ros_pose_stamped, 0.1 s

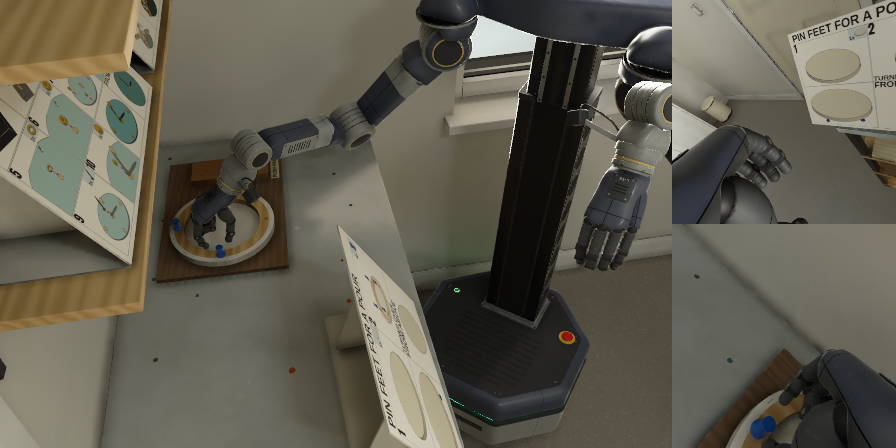R 569 -509 75, 3 2 -100, 79 -62 1, 23, tips 15 20 124, 15 71 126, 7 45 68, -10 42 60, -22 40 55. L 433 230 322, 0 0 -100, -100 0 0, 45, tips 15 -17 124, 21 -77 125, 4 -77 125, -13 -77 121, -27 -79 109. Base. Camera 1242 324 1088, -58 -43 -69, -55 83 -5
right_pose: {position: {x: 0.5687, y: -0.5095, z: 0.0752}, orientation: {x: -0.899, y: -0.438, z: -0.018, w: 0.002}}
right_gripper: {position: 0.0229}
right_thumb: {thumb_x: 0.0146, thumb_y: 0.0200, thumb_z: 0.1241}
right_index: {index_x: 0.0150, index_y: 0.0713, index_z: 0.1256}
right_middle: {middle_x: 0.0066, middle_y: 0.0446, middle_z: 0.0681}
right_ring: {ring_x: -0.0100, ring_y: 0.0425, ring_z: 0.0600}
right_little: {little_x: -0.0218, little_y: 0.0403, little_z: 0.0547}
left_pose: {position: {x: 0.4331, y: 0.2304, z: 0.3217}, orientation: {x: -0.708, y: 0.706, z: -0.001, w: 0.001}}
left_gripper: {position: 0.0449}
left_thumb: {thumb_x: 0.0153, thumb_y: -0.0171, thumb_z: 0.1244}
left_index: {index_x: 0.0211, index_y: -0.0771, index_z: 0.1254}
left_middle: {middle_x: 0.0038, middle_y: -0.0769, middle_z: 0.1250}
left_ring: {ring_x: -0.0128, ring_y: -0.0770, ring_z: 0.1214}
left_little: {little_x: -0.0274, little_y: -0.0789, little_z: 0.1094}
base: {forward: 0.0000, left: 0.0000, turn_left: 0.000}

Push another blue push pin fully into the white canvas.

right_pose: {position: {x: 0.5444, y: -0.5259, z: 0.1003}, orientation: {x: -0.899, y: -0.438, z: -0.018, w: 0.002}}
right_gripper: {position: 0.0227}
right_thumb: {thumb_x: 0.0147, thumb_y: 0.0207, thumb_z: 0.1241}
right_index: {index_x: 0.0150, index_y: 0.0719, index_z: 0.1258}
right_middle: {middle_x: 0.0066, middle_y: 0.0439, middle_z: 0.0714}
right_ring: {ring_x: -0.0100, ring_y: 0.0404, ring_z: 0.0650}
right_little: {little_x: -0.0209, little_y: 0.0395, little_z: 0.0577}
left_pose: {position: {x: 0.4329, y: 0.2303, z: 0.3214}, orientation: {x: -0.708, y: 0.706, z: -0.001, w: 0.001}}
left_gripper: {position: 0.0447}
left_thumb: {thumb_x: 0.0154, thumb_y: -0.0171, thumb_z: 0.1244}
left_index: {index_x: 0.0209, index_y: -0.0773, index_z: 0.1252}
left_middle: {middle_x: 0.0041, middle_y: -0.0762, middle_z: 0.1250}
left_little: {little_x: -0.0272, little_y: -0.0788, little_z: 0.1093}
base: {forward: 0.0000, left: 0.0001, turn_left: 0.000}
